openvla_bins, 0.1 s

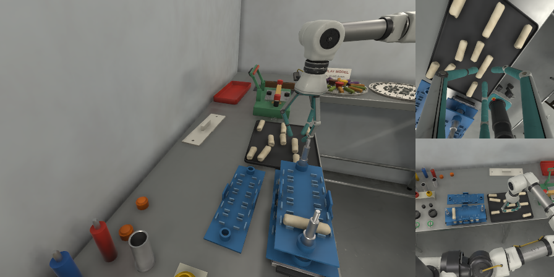R 302 -13 693, 2 85 52, 95 15 -28, 38, tips 0 -26 200, 22 13 199, -22 13 200. Base. Camera 414, -2 -86 -52

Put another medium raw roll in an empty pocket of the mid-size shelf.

128 129 128 127 128 127 56 128 128 128 128 128 128 128 128 128 128 128 128
